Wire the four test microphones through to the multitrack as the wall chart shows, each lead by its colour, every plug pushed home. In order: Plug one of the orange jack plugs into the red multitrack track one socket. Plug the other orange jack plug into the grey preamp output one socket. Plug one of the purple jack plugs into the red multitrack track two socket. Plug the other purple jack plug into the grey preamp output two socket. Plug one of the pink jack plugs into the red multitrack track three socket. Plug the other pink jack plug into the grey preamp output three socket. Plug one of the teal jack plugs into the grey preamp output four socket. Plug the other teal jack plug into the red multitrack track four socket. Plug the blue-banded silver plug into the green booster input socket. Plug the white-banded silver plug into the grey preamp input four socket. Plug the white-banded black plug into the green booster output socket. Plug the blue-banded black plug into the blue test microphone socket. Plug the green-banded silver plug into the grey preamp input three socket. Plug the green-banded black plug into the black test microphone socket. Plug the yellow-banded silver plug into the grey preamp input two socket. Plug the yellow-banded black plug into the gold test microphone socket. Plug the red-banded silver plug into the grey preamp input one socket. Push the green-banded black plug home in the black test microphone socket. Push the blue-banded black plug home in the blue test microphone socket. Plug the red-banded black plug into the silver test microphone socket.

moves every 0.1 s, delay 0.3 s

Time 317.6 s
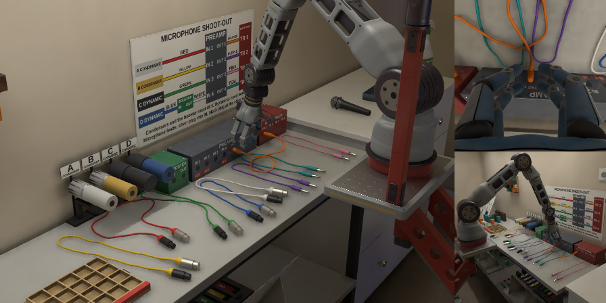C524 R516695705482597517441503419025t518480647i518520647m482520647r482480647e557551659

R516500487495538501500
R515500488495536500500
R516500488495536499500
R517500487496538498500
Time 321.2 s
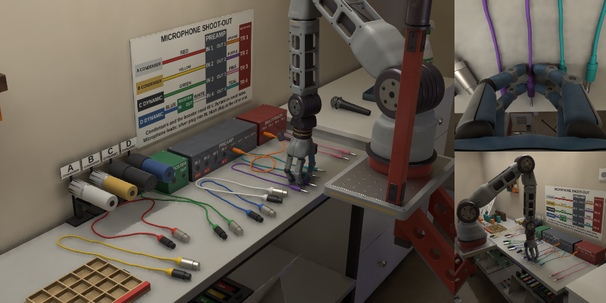C524 R558715671498600503561499579013t518485646i518514646m482515645r482486645e561558667

Rt500501500i500499501m500502502r500497502
R500503499t500505500i500496500m500497501r500502501
R500504499
Rt500505500i500495500m500496501r500503501
Rt500505500i500496500m500495500r500504500
Rt500505500i500496500r500504500
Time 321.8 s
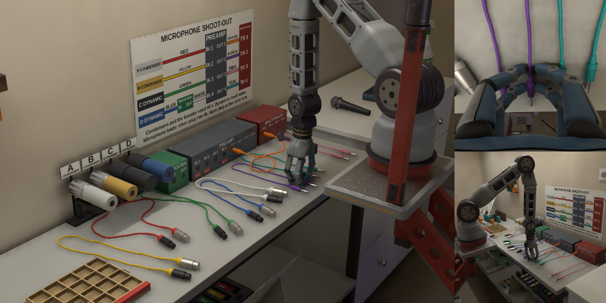C524 R558714671498600503561499579013t518486647i518515647m482515646r482486646e561558667

Rt500505500i500495500m500497500r500499500
Rt500505500i500495500m500499500r500499500
Rt500506500i500494500
Rt500507499i500493499
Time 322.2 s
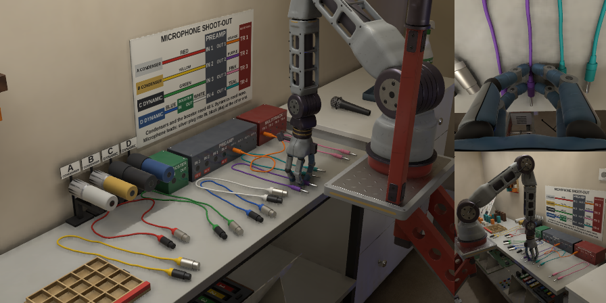C524 R558714671498600503561499579002t518493647i518510647m482515647r482488646e561557667

Rt500503499i500496499
Rt500510495i500485493m500488496r500511496
Rt500517491i500476488m500478491r500521491
Rt500522488i500470483m500473487r500526487
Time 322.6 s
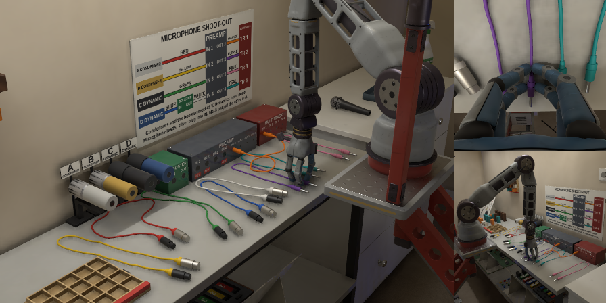C524 R558714671498600504561498580000t518495648i518510648m482515647r482487646e561557667

hold
Rm500474487
hold
hold
